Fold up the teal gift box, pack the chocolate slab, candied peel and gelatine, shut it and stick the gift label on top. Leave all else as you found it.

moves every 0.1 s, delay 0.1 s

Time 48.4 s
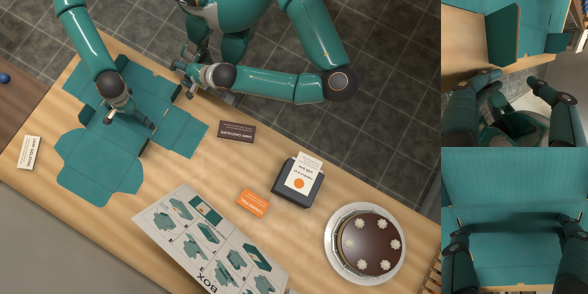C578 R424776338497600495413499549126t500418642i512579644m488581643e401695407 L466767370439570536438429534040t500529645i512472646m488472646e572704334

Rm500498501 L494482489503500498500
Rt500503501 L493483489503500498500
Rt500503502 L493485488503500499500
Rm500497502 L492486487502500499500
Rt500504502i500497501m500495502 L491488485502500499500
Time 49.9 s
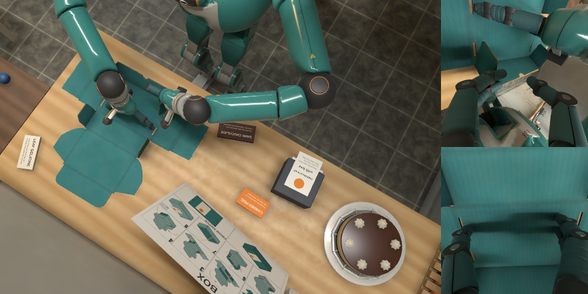C578 R424776337496600495413499550126t500420643i512576645m488578644e401695406 L450755345446569548431431522036t500529645i512479645m488472646e556704329

Rt500504502i500499500m500497501 Li500483503
Rt500503502i500501500m500498501 Li500482503
Rt500503501m500499501 Li500480503
R499509501t500502501i500501500 Li500479503
R498503501m500499501 Li500478503
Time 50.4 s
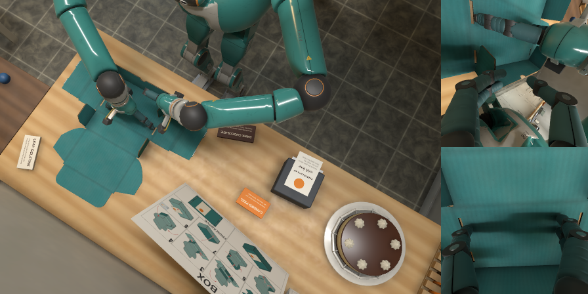C578 R424776337496600495413499550126t500420643i512577645m488579644e401695406 L450755345445569547432430522037t500529645i512478645m488472646e555705328

R497495501501500500500t500507503i500495502m500493503 Li500477503
R491485505499494498500t500519507i500486505m500485505 Li500476503
R486476509497486496500t500532509i500476507m500475507 Li500475503
R483474512496483494500t500540506i500469506m500469506
R484476513496482493500t500490497i500504498m500503498 Li500476502
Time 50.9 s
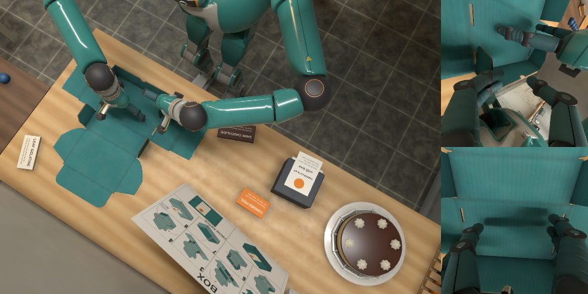C578 R419767341503600492406505535090t500449651i512556651m488556651e392690413 L450754344445569547432430523039t500529645i512474647m488472646e555704328

R488480514496482494500t500482495m500513496
R494484514496482494500t500489497i500508497m500507497e480492521
R502490515497482494500t500494496i500506497m500507497 Li500477501
R508495515498482495500t500508500i500495500m500495500 Li500476501
R512501516499482495500t500494497i500505498m500505498
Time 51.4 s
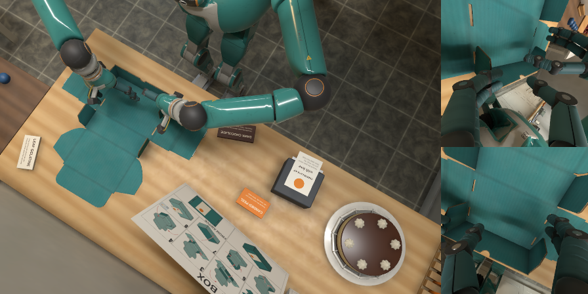C578 R418759349516598488401516500110t500437647i512564648m488563648e381687424 L450754344445569547432430523040t500529645i512473647m488472646e555704329

R515501516499481495500
R516501517499481495500m500505499
R516503515498482496500
R515513510499486496500t500499500
R513524503500490497500
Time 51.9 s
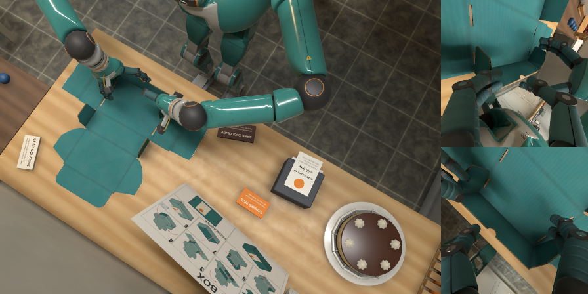C578 R427763357528596493409524466118t500432645i512567647m488567647e378691427 L450754344445569547432430523040t500529645i512472647m488472646e555704329

R506530493500494498500
R498530487 L503509503
R497519490 L503499504500501500500
L503488503497501502500
R499510497t500505502 L503486488493500504500i500483501
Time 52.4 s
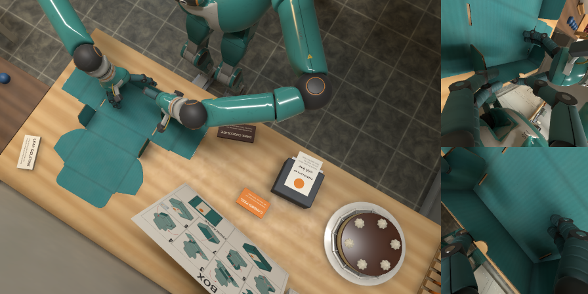C578 R428770354528596493410523463121t500428644i512567647m488565647e381698423 L451751345445570545433430526048t500529645i512456648m488472646e556702329

Rt500505502m500502500 L502488468489500507500i500501500
Rt500506502m500502500 L496495455488500507500i500516499
Rt500506502 L489502449488500507500i500520498
R498509499t500506502 L485505447488500507500
Rt500506502 L484506447488499506500i500508499e483507497
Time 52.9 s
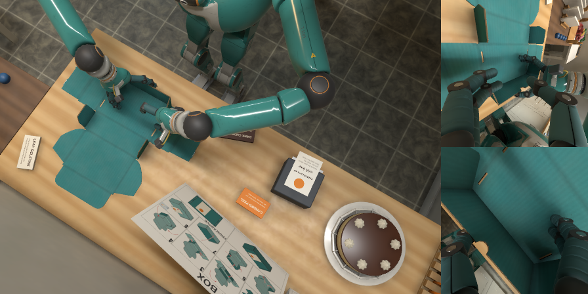C578 R428771354527596493410523463120t500430645i512567647m488566646e381697423 L447749322436570531443429541042t500529645i512468647m488472646e555704328

Rt500506502 L482508448489499506500e478508497
Rt500506502 L478512451490500506500
Rt500506502m500503501 L471519458492500504500
L465526467495499502500
L466535484
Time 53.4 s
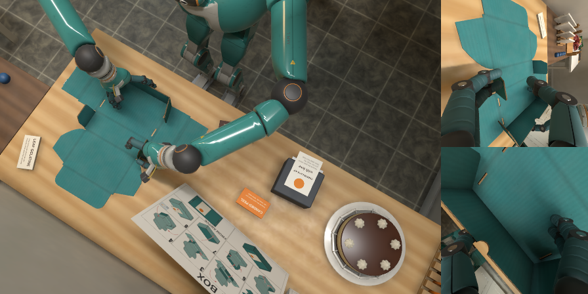C578 R428770354527596493410522463117t500433646i512567647m488566647e381697423 L433757299429568520449431552040t500529645i512472646m488472646e536711328

Rm500503500 L472540498
L484528503499499500500
Rm500504499 L494511501
Rt500503501
hold
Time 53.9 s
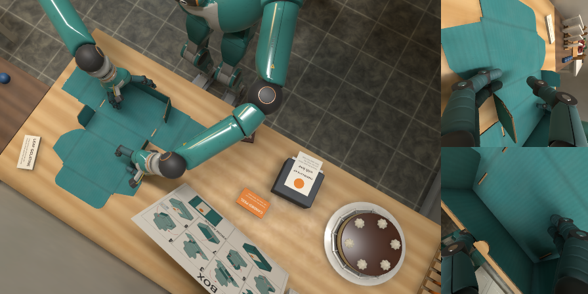C578 R428770354526596493410522463117t500433646i512567647m488566647e381697423 L426767299429568519449432552040t500529645i512472646m488472646e528717330

Rm500504499
hold
Rt500502501 L499502498
L498503498
Rm500505499 L498502498
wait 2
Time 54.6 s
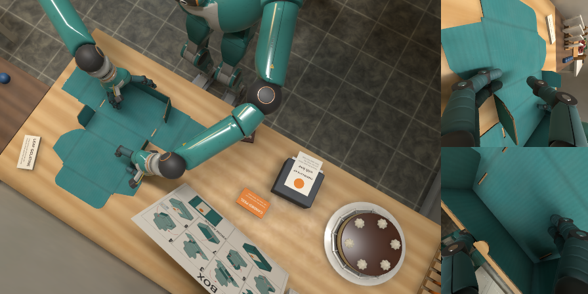C578 R428770354527596493410522463118t500432646i512567647m488566647e381697423 L426768299429568519449432552040t500529645i512472646m488472646e527717330

Rt500502500m500505498
L500502500
L502503504
Rm500506499 L503499507499501500500
L504490508498501501500
L504483508498500502500
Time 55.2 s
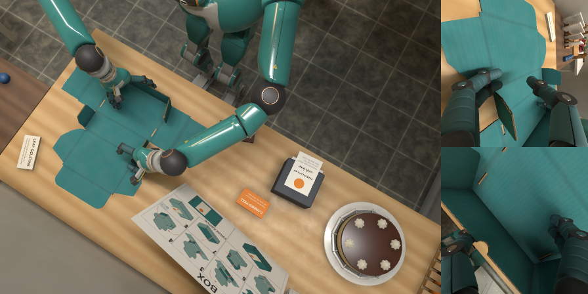C578 R428771354527596493410522463118t500432645i512567647m488567646e381697423 L427766302429568518450432554040t500529645i512472646m488472646e532716329

L504484509498500501500
L504486509498500501500
L504487511499500501500m500501500
Rt500502501 L506489512499500501500m500502500
Rm500507499 L507491514499500501500m500503500
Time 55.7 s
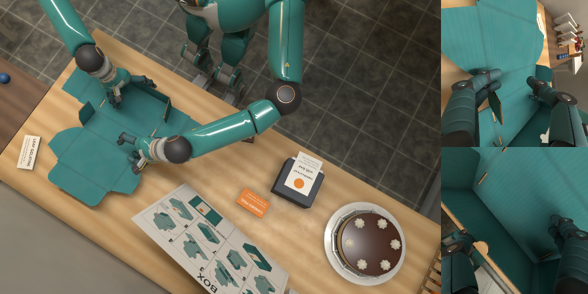C578 R428771354527596493410522463118t500432645i512567647m488566646e381697423 L430756307426566514452434557041t500529645i512472646m488471647e540711328

L508494516499500501500m500503500
L508496518499501501500
Rm500507499 L510499520499501500500
L511502522499500500500
L511504522499500501500m500496500
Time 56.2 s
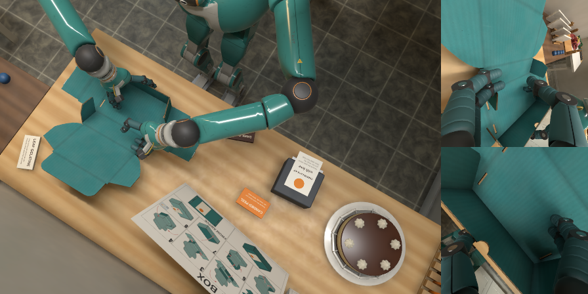C578 R428770354527596493410522463118t500432646i512567647m488567647e381697423 L435753316425565512453435560038t500529645i512472646m488478646e550707328

L511508522499500501500m500494501e517492502
Rm500507499 L511511521499500501500m500492501e515493502
L510514520499500500500m500490502e513498503
L506513512500500500500m500488502e508502502
Rm500507498 L499505496502500499500m500486503
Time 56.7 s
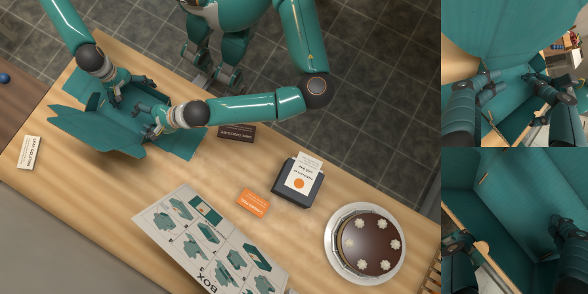C578 R428770354526596492410522463118t500432646i512567647m488567647e381697423 L440754326423563509455436563036t500529645i512472646m488480644e557704329

L492501483503500498500m500484503
L488500478503500498500m500483503
Rt500501501 L488503477504500498500m500482503
L489507477504500498500m500482503
L489509478503500498500m500482503
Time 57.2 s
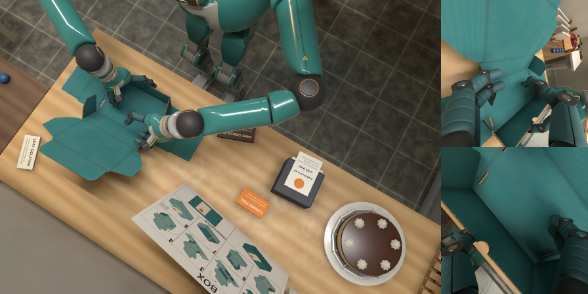C578 R428770354526596492410522463119t500431646i512567647m488567647e381697423 L435752316425565512453435560039t500529645i512472646m488475646e550706328

Rt500502500m500507497 L488510481503500498500
L495504486504499498500t500508500i500493500m500475501
L510492491505498498500t500516500i500484500m500468497
L519487493508495496500t500523500i500477500m500462494
L517492495511492495500t500523500i500476500m500472494
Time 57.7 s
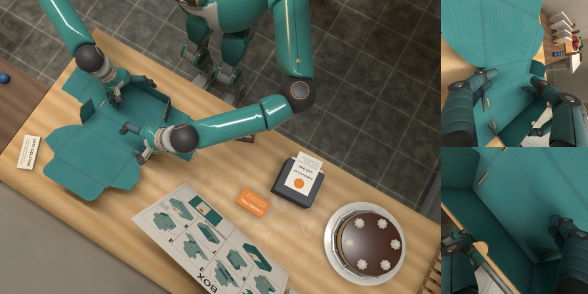C578 R428771353527596493410522463119t500431645i512567647m488568646e381697423 L437750310428568515448433552075t500543646i512459647m488443646e548705328

Rm500506499 L513502498513491493500t500516500m500493499
Rt500503501 L511508498514490492500m500506502
L511508497514490493500m500511503
Rm500505500 L512508498513490493500m500509502
Rt500502501 L512508498513490492500
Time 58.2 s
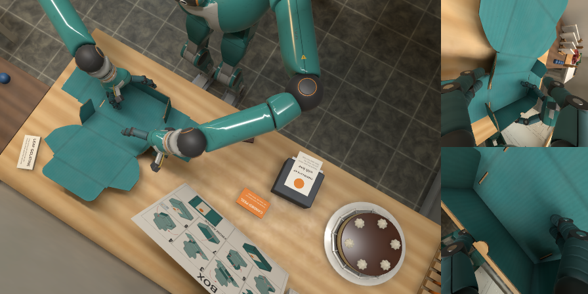C578 R428771353527596492410522463119t500432645i512567647m488569646e381697423 L444752309434573519432431524100t500558646i512443647m488439646e550702328

L512508498514490492500
L512508498514490492500
Rm500504499 L511508498513490493500
L511508498513490493500
L512508498514489492500
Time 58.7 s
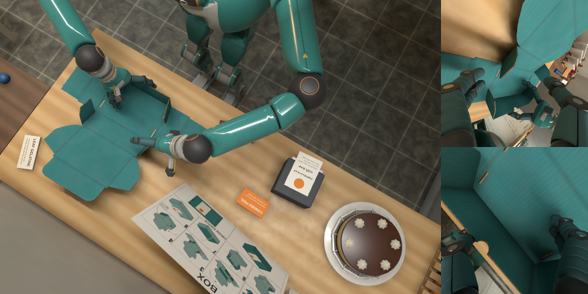C578 R428771353526596492410522463119t500432646i512567647m488568646e381697423 L451755309440576525420440493100t500559646i512443647m488442646e551701328

L510506498511492494500
Rm500503500 L504504498505496497500
hold
L499501499
L499501499
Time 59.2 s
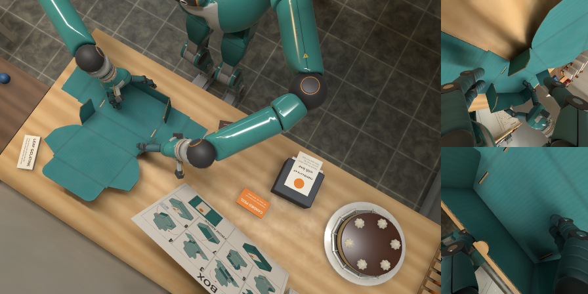C578 R428770353526596492410522463119t500432646i512567647m488568647e381697423 L454756309443577528418446482100t500559646i512442647m488442646e552701328

Rm500503499 L500503499503498498500t500508500i500492500m500492500
Rm500502499 L501508499509495496500t500509500i500491500m500491500e494499499
L503512499513492494500i500492500e493501499
Rm500502500 L504513498513490493500m500497500
L503513499513490493500
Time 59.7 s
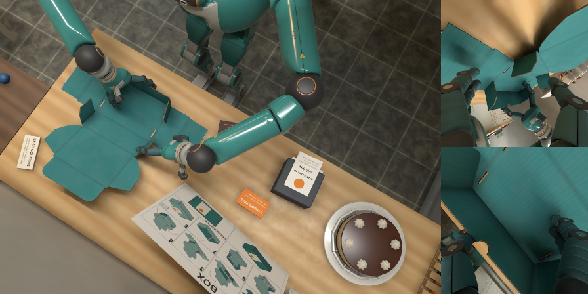C578 R428771353527596492410522463119t500432646i512567647m488568646e381697423 L455760309445577534417457465117t500568646i512433647m488433646e549702328

L502513500514490493500
Rm500501500 L501513500514490493500t500501500i500499500m500499500
L500513500514491492500
L499513501514491493500t500504500i500497500m500497500
Rt500502500m500501501 L498513502513490493500t500503500i500497500
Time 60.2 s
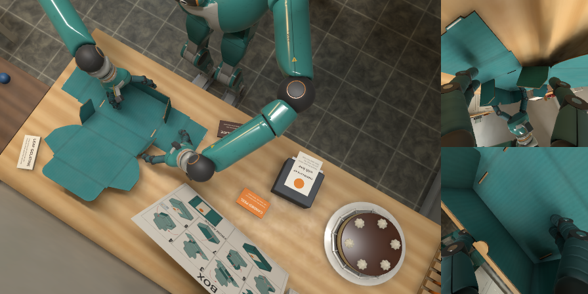C578 R428771353527596492410522463119t500432646i512567647m488568646e381697423 L456766310449574544421480441121t500569646i512432647m488432646e544706327

L497513503513490493500t500505500i500495500m500496500
L495512504514491493500t500503500i500497500
L495513504514491493500t500504500i500496500m500496500
Rm500501500 L494512504513490493500m500497500
Rm500501500 L492511505511492494500t500503499i500497499m500496499
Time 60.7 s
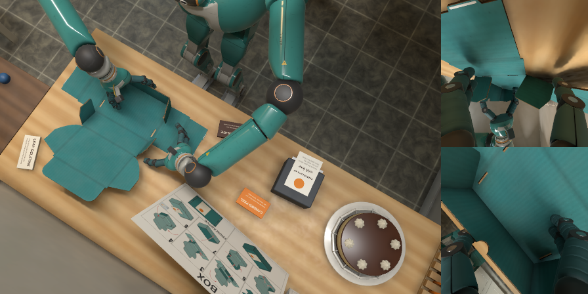C578 R428771353526596492410522463118t500432645i512567647m488567647e381697423 L454772313450569552433507426126t500576645i512425646m488425646e538711328

L488508508507497497500
L483506511503502500500t500503498i500497498m500497498
Rt500501501 L481504511500504501500
L486502512499504502500t500505496i500495497m500495497
L495500514498504505500t500505497
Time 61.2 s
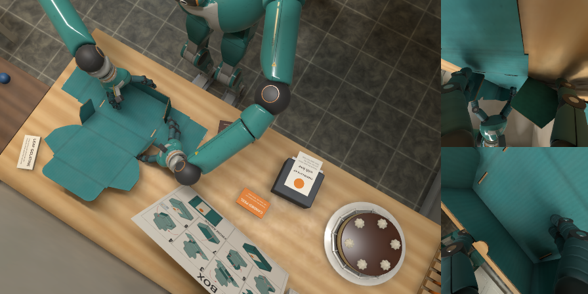C578 R428771353526596492410522463119t500431645i512567647m488567647e381697423 L447775319451566557432512428126t500580643i512422644m488422644e532713329

Rm500501500 L502497515498504507500t500505497i500496498m500496498
Rt500503501 L504494517499503508500
L504494517500502508500t500499500i500499499
L503495518501501508500t500496501
Rm500500501 L503495519501499506500t500494503
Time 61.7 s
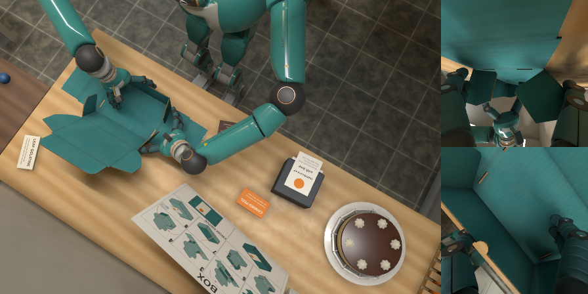C578 R428771353526596492410522463119t500431645i512567647m488568646e381697423 L449772326443560556430501429126t500589637i512418642m488418642e544714329

R498509500501500497500 L503495520502499505500t500493504
Rt500503501 L501496518502497504500t500492505
L496499513502493503500t500491506
L492501510501490502500t500491506
L491501508500489501500t500491505
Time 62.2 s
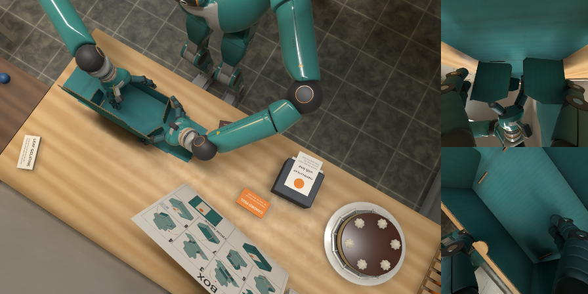C578 R428771353526596492410521463119t500431645i512567647m488567647e381697423 L449770333432555549441498420126t500586639i512418642m488418642e554714330

Rt500504501 L492501506501492501500t500496502i500501500m500503501
L494500500t500494503i500504502m500507503
Rt500503501 L496499496500502500500t500496502m500509504
L496499497
Rt500498500 Lm500506503
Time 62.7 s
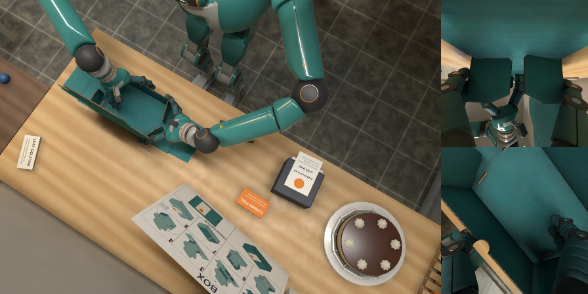C578 R427771353526596492409521463115t500435646i512567647m488567647e381697423 L448770332429554544446498416126t500584640i512421643m488419642e555714330

Rt500497499m500501500
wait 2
R500503500501501496500m500501500
R500495499501502496500
R501478498501502496500
R502464499500503498500t500499500i500501500m500501500 Lt500495503i500502501m500506503
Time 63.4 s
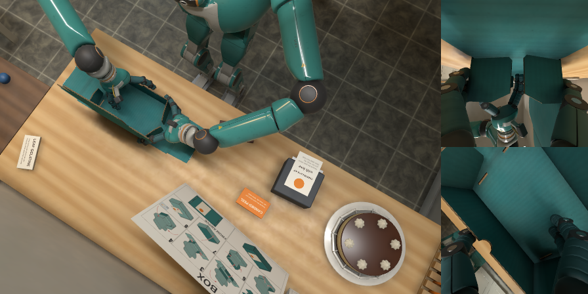C578 R427769353527596492409523465119t500432645i512567647m488568647e381696423 L447770332429554545446498416126t500584640i512422644m488420643e555714330

R505473499500509500500 Lt500494503i500503501m500507503
R505491499501515501500t500498500i500502500m500502500e502486500 Lt500492504i500504502m500508504
R505500497500518502500 Lt500492504i500505503m500508504
R505500496500518502500t500498500i500502500m500502500 Lt500492504i500506503
R507501496500518502500 Lt500491504i500508503m500509504
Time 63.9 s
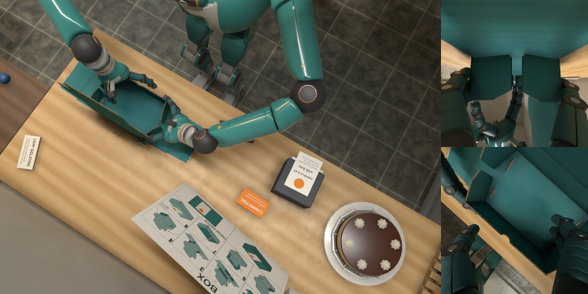C578 R430759351523596486403521487123t500430645i512569646m488570647e382688423 L447769332429554545445498416126t500580642i512424645m488423645e555714330

R507501495500518503500t500498500i500502500m500502500 Lt500490504i500510503m500510504
R506501495500518503500 Lt500488504m500511504
R506502496499518502500t500498500i500502500m500502500 Lt500487505i500511504m500512504
R507502496499518502500 Lt500491504i500508503m500509503
R507501496500518503500t500498500i500502500m500502500 Lt500494503i500506503m500506503
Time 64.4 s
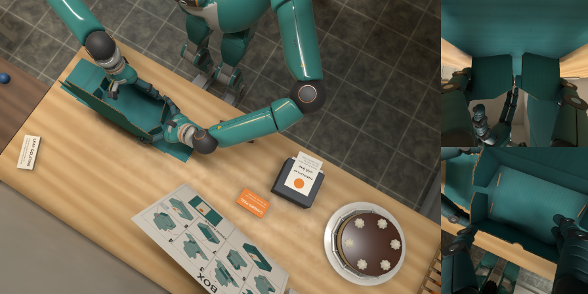C578 R433759348513597479404517520126t500427645i512572646m488573646e385684420 L447770332429554545445498416126t500579643i512425646m488425645e555714330

R506501495500518503500m500501500 Lt500495502i500505502m500504502
R506501495500518503500t500498500i500502500m500502500 Lt500496502i500504502m500503502
R507501495500519502500 Li500504502
R507501495499519502500t500498499i500502499m500502499 Lt500497502i500503501m500503502
R506501495499518503500 Li500502501
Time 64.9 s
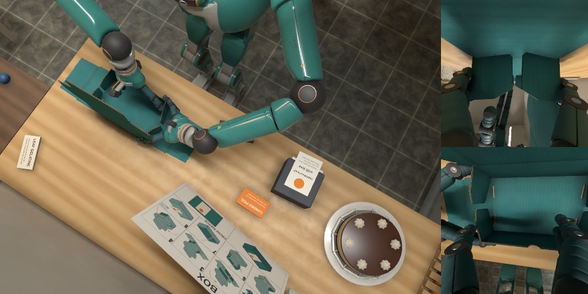C578 R436759346501597476416513552126t500424645i512575646m488576646e392681414 L447770332429554545445498416126t500581642i512425646m488423645e555714330

R506500495500518503500t500497499i500502499m500502499
R507501495500518503500t500498499i500502499
R506503495500517503500t500498499i500503499m500502499 Li500502500m500504501
R507505492501513502500t500499499i500502499m500501499 L500501500t500497501
R508508490502508502500t500498499i500502499m500501499 Li500501501
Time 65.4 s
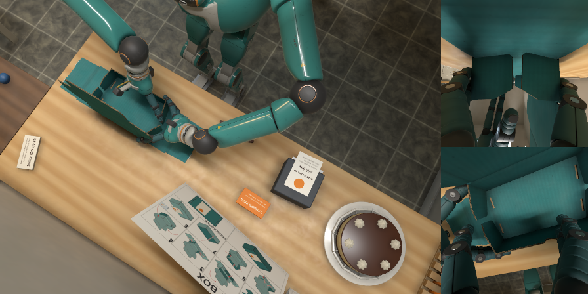C578 R439760343488597478436509576126t500421644i512578645m488578645e401680408 L447770333429554545445498416126t500581642i512424645m488422645e555714330

R507512488503503502500m500502498
R505515487504500502500i500501499 Li500502501
R501518488504499502500m500501499 Lm500503502
R496517492503499503500t500502501i500498501m500498501
R490511500501500504500
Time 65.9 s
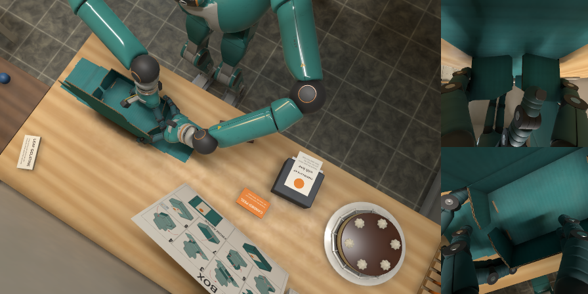C578 R441768336484597485439502579126t500419643i512579644m488580643e410687402 L447770332429554545445498416126t500581642i512424645m488422645e555714330

R486504507498500505500t500505503i500496502m500497502
R483501509496501505500t500504502i500496502m500497502 Lm500505502
R482500509495501506500t500505502i500495502m500496502
R483500507495502506500t500504501m500495502
R483500505495503506500t500503500i500495501m500495501
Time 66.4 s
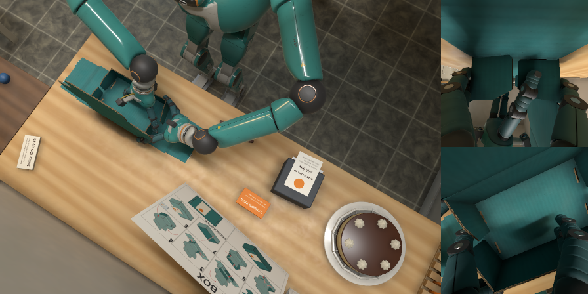C578 R433769340474594480440500580126t500425646i512574646m488575646e405684405 L447770332429554545445498416126t500581642i512424645m488422645e555714330

R483500501496504506500i500495500m500494500e500493501
R484500497496506506500t500497499i500495500m500495500
R487500492496506506500i500496500m500495500
R489501490497506505500t500499500i500498500m500498500
R494500493498504503500t500511503i500494502m500494502
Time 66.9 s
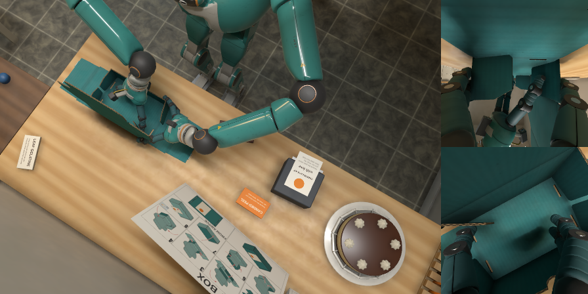C578 R425769339462589476447500585125t500425645i512567647m488567647e407683404 L447770332429554545445498416126t500582642i512424645m488423645e555714330

R498499498499501501500t500523505i500486503m500486503
R509496503502495497500t500534505i500477503m500477503 Lt500497501i500497498m500497498
R521491505504490494500t500532502i500476502m500476502 Lt500498501m500496498
R522484503504491495500t500524498i500481499m500481499
R517480499503495497500t500516496i500486498m500486498
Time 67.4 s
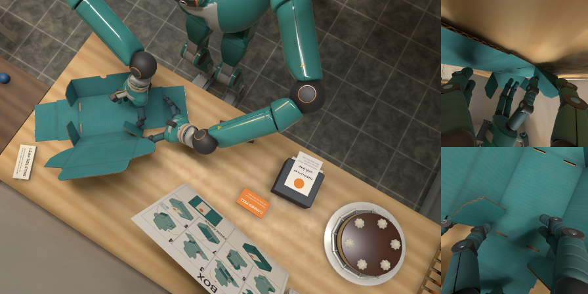C578 R429766339467591476441500581066t500460650i512543650m488543650e406680405 L447770332429554545445498416126t500579643i512423644m488422645e555714330

R513479497502498498500t500515493i500486496m500486496 Li500499500
R509480499501497498500t500477497i500496498m500496498
R498481508498493496500t500481499 Lt500501500
R487484517495490494500t500491500
R488490514496493496500t500503499i500501500m500501500
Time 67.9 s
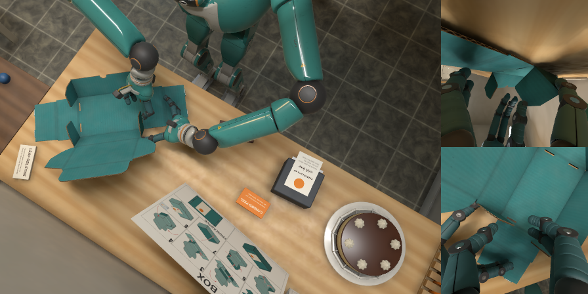C578 R433755340474593472433504574060t500455646i512532647m488532647e400673411 L447770332429554545445498416126t500579643i512421644m488422644e555714330

Rt500514499i500493499m500493499
R501500500t500502500i500500499m500501500
R501500499500500500500t500505500i500501500m500501500
R500500500t500502500
hold
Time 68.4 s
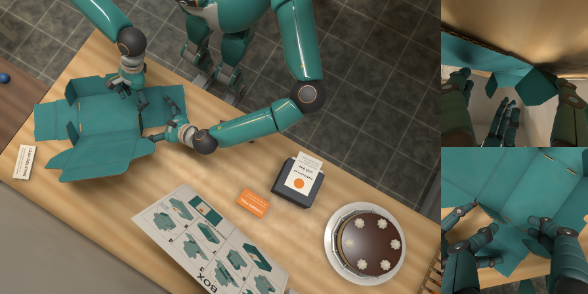C578 R431754343478592469430507571050t500464646i512531646m488531647e397673413 L447770332429554545445498416126t500580643i512421644m488422644e555714330

hold
hold
R489494512497494497500 Lt500500499
R477488525493488493500
R471486530492486492500
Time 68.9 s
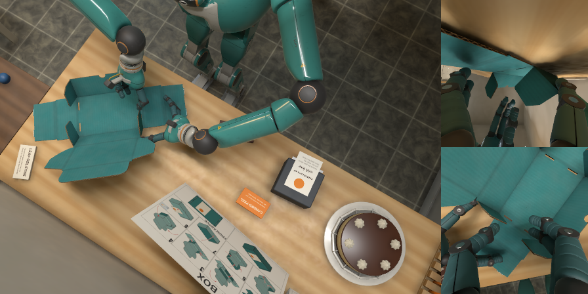C578 R428752346483592465426512567049t500466645i512532647m488532647e388671421 L447770332429554545445498416126t500579643i512421644m488422644e555714330

R472488529492486492500e457496554
R472491524492490489500e462501556
R469496520493494486500e467509556
R466500516494496484500
R464503514494498483500
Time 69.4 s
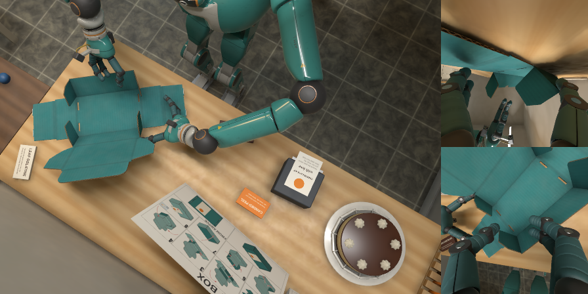C578 R413747360508586450420536548049t500466645i512532647m488532647e369673452 L447770332429554545446498416126t500579642i512421644m488422644e555714330

R464504513494499483500
R466503512494499484500 Lt500500501
R479501507496499490500 Lt500499501
R492500502
Lt500498501
